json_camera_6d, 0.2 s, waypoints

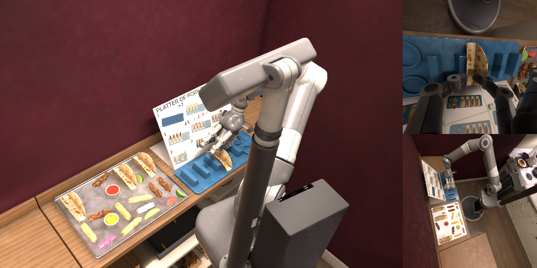R 103 54 1617, -29 84 46, -68 16 -72, 13, tips 0 -20 176, 30 124 157, 0 17 178, -30 124 157. Base. Camera 2083, 5 -74 -67
{"arm": {"position": [0.103, 0.054, 1.617], "rotation": [0.674, 0.517, -0.527, -0.679, 0.155, -0.717], "gripper": 0.013, "thumb": [0.000, -0.020, 0.176], "index": [0.030, 0.124, 0.157], "middle": [0.000, 0.017, 0.178], "ring": [-0.030, 0.124, 0.157]}, "base": [0.000, 0.000, 0.000]}

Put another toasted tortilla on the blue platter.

{"arm": {"position": [0.054, 0.031, 1.577], "rotation": [0.680, 0.515, -0.522, -0.674, 0.159, -0.722], "gripper": 0.014, "thumb": [0.000, -0.020, 0.176], "index": [0.030, 0.124, 0.157], "middle": [0.000, 0.017, 0.178], "ring": [-0.030, 0.124, 0.157]}, "base": [0.001, 0.000, 0.000]}
